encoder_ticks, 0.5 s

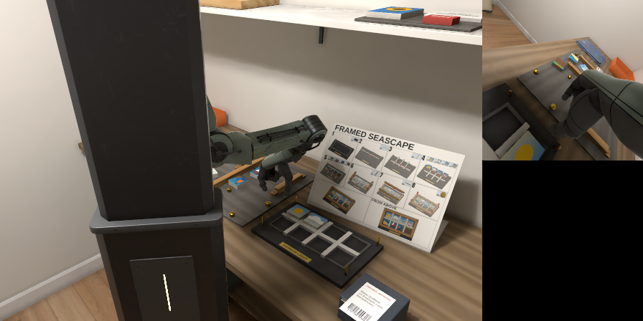R joints 66 11 80 30 -109 -116, 309 -311 81, -5 -3 -100, 56 82 -5, 41, tips 19 15 149, 19 97 150, 8 53 89, -13 48 79. Torso joints 826. Base. Camera -776 -137 782, 88 -5 -47, -7 -100 -3
2797,2172,2959,2385,812,731,41,19,15,149,19,97,150,8,53,89,-13,48,79,826,0,0,2048

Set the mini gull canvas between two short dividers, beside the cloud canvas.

2602,2184,2938,2394,806,704,41,19,15,149,19,97,150,8,53,89,-13,48,79,826,0,0,2048
